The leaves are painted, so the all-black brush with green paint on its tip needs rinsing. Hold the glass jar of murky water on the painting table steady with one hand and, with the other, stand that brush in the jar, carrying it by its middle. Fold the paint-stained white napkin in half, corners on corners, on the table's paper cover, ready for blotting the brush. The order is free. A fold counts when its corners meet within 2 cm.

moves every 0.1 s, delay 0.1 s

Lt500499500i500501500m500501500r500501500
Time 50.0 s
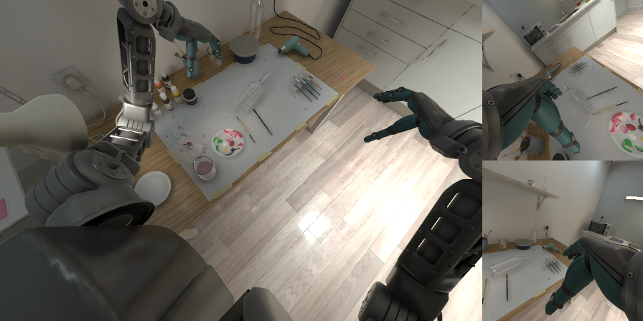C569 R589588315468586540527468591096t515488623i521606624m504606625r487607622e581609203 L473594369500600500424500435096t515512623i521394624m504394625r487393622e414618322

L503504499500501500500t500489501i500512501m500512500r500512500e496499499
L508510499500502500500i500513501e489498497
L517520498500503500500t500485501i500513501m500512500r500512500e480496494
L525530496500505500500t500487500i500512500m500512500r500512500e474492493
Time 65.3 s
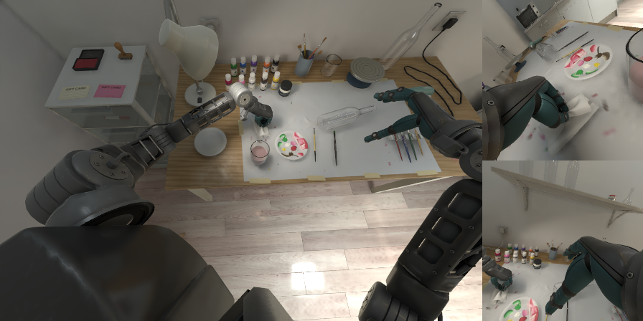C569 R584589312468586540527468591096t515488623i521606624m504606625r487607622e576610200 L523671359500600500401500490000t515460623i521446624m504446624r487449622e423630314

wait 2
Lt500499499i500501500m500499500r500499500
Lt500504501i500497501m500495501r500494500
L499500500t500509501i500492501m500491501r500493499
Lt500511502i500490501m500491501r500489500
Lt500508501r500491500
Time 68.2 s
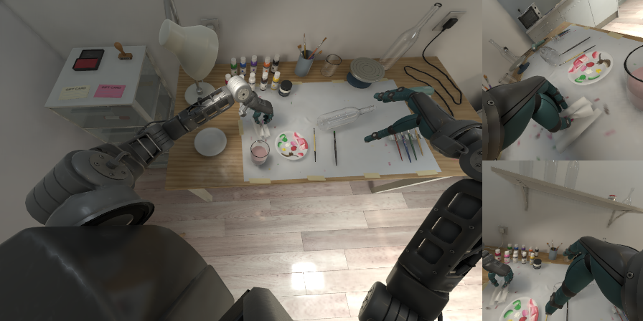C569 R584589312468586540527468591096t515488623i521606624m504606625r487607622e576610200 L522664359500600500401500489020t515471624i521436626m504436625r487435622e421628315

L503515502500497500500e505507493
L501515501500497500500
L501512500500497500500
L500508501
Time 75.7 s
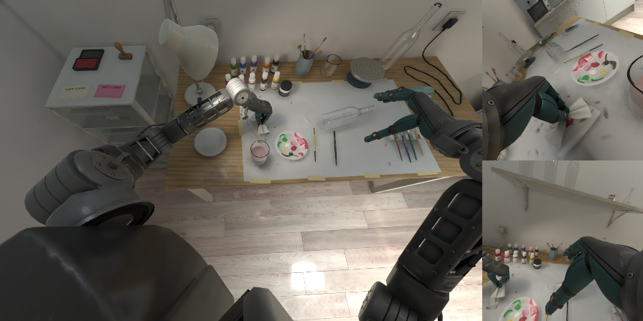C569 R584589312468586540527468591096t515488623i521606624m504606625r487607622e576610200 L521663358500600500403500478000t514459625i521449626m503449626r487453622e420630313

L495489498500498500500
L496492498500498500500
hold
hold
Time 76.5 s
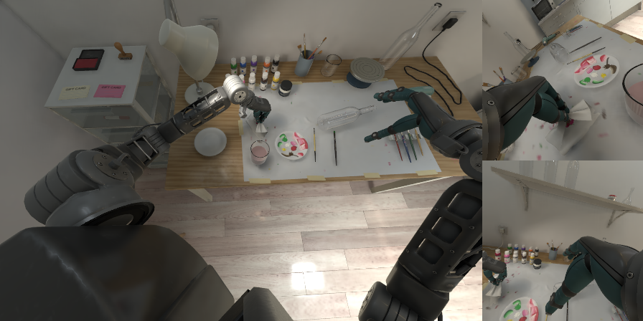C569 R584589312468586540527468591096t515488623i521606624m504606625r487607622e576610200 L519658357500600500404500474000t514459625i521449626m503449626r487453622e417629313

hold
L501503499
L502506499500499500500
L504509498500498500500
L504511498500498500500
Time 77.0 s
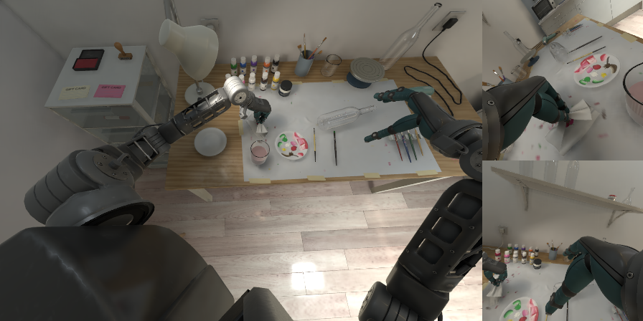C569 R584589312468586540527468591096t515488623i521606624m504606625r487607622e576610200 L520660357500600500404500473000t514459625i521449626m503449626r487453622e418630312

L504513498500498500500
L503513499500498500500
L502513499500497500500
L501513500
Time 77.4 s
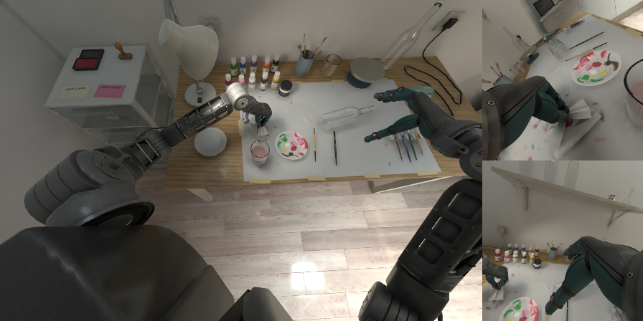C569 R584589312468586540527468591096t515488623i521606624m504606625r487607622e576610200 L521665356500600500405500470000t514459625i521449626m503449626r487453622e419631311

L501514500500498500500
L501513500500498500500
L500511500500498500500
L499508500500498500500
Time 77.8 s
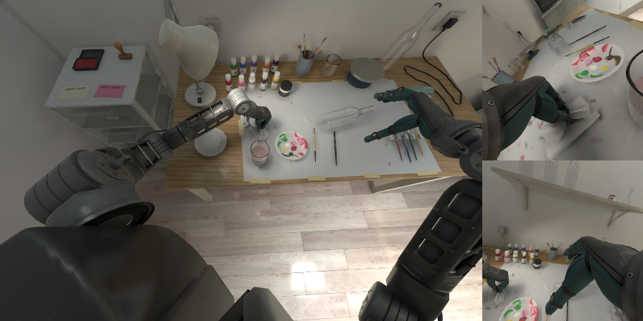C569 R584589312468586540527468591096t515488623i521606624m504606625r487607622e576610200 L522671356500600500406500466000t514459625i521449626m503449626r487453622e419633309

hold
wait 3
Lt502485495
Lt502491497i500506498m501500499r500495500
Lt502503499i500495500m501492500r500488500
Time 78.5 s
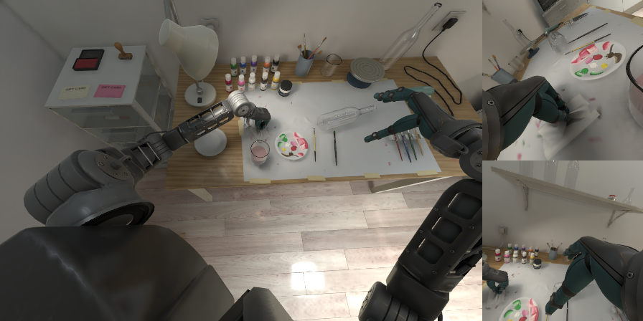C569 R584589312468586540527468591096t515488623i521606624m504606625r487607622e576610200 L521672356500600500406500465000t514459625i521449626m503449626r487453622e419634308

Lt501510499i500490500m501488500r499484500
Lt501512499i499491499m500487500r500488500
Li500489500m500492500r500492500
Li500494500m500497500
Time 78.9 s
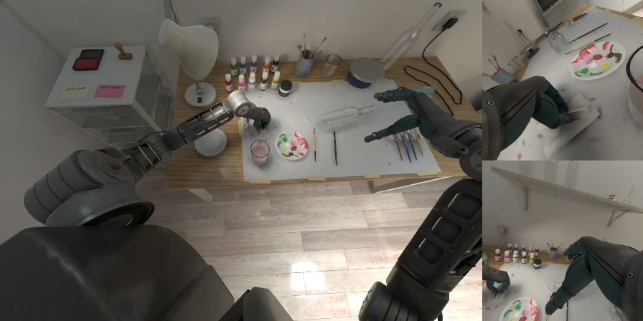C569 R584589312468586540527468591096t515488623i521606624m504606625r487607622e576610200 L521672356500600500406500465011t515466624i521441626m504438625r487439622e419634308

Lt500501500
L499500500
hold
L498500499
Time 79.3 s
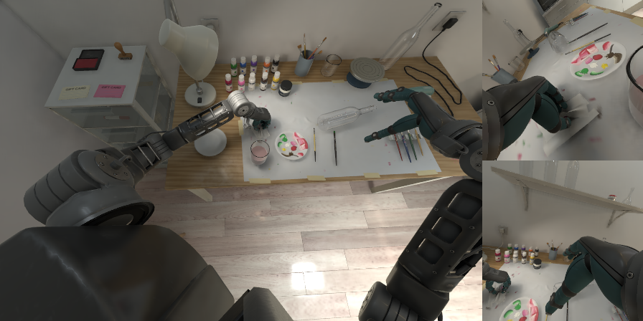C569 R584589312468586540527468591096t515488623i521606624m504606625r487607622e576610200 L521672356500600500406500465021t515471624i521435626m504435625r487435622e419633308

L498500499
L497499499
L498495500
L499491500
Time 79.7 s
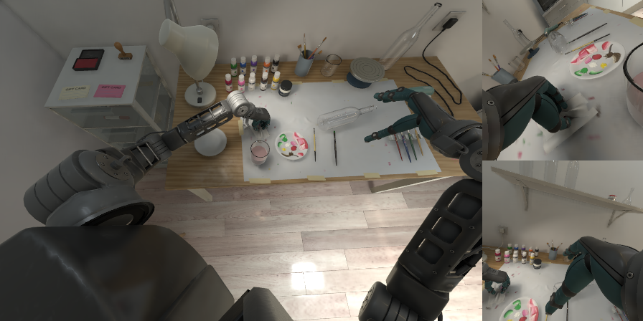C569 R584589312468586540527468591096t515488623i521606624m504606625r487607622e576610200 L520672356500600500406500465020t515471624i521435626m504435625r487435622e418633308

L500486500
L500483500
L500485500
L500489500
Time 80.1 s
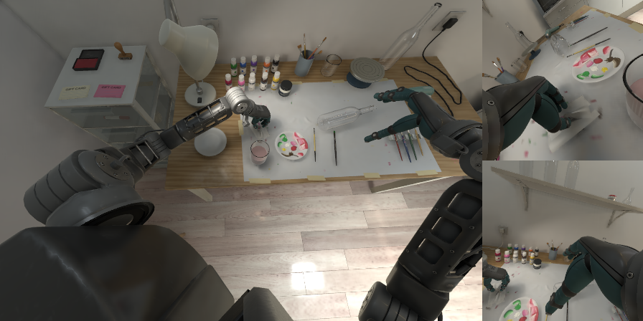C569 R584589312468586540527468591096t515488623i521606624m504606625r487607622e576610200 L520666356500600500406500465020t515471624i521435626m504435625r487435622e418632309

L500495500
hold
L500500499
hold
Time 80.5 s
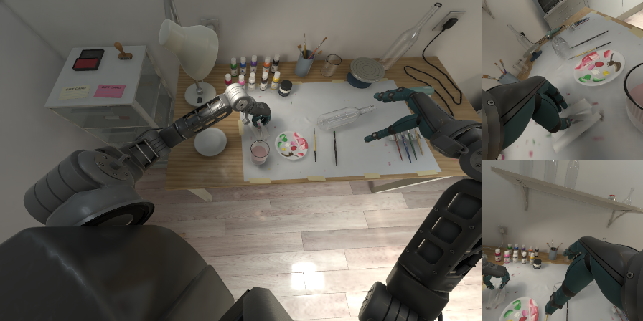C569 R584589312468586540527468591096t515488623i521606624m504606625r487607622e576610200 L520664356500600500406500465020t515471624i521435626m504435625r487435622e418632310

L500500500t500499500i500502500m500501500r500503500
L497502503500499500500t501492498i500505498m500503499
L493503507500498499500t500497500i500504500m500504500
L488505511501497499500t501490498i500506499m500503499
